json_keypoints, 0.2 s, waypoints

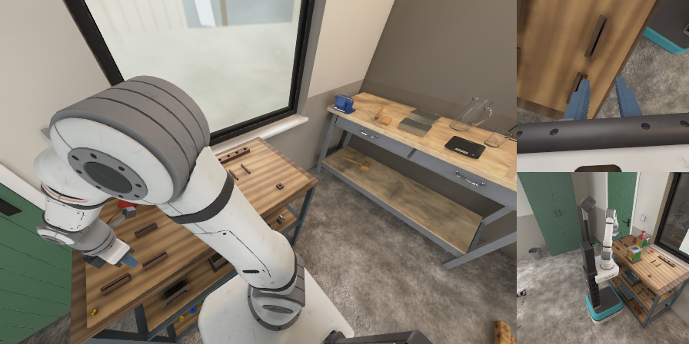R 363 330 155, 0 -1 -100, -84 -54 0, 32. Base. Camera -8 105 707, 60 -39 -70, -55 -83 0
{"arm": {"points": [362.4, 330.9, 274.8, 384.5, 343.6, 154.7, 340.8, 315.5, 154.9]}, "base": [0.0, 0.0, 0.000]}

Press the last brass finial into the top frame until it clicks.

{"arm": {"points": [346.1, 434.7, 236.1, 369.7, 447.1, 116.2, 325.9, 419.0, 116.0]}, "base": [-0.2, 0.0, -0.001]}
